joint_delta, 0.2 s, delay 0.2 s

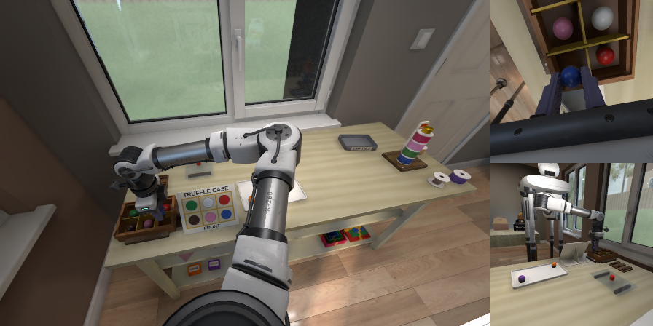R joints 36 101 -97 115 -83 79 -9, 655 160 835, 0 0 -100, 100 -5 0, 27. Torso joints 578. Base. Camera 250 -22 1376, 71 -19 -68, -26 -97 0

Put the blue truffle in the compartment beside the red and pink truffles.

R495483473498474483504498 B500500500
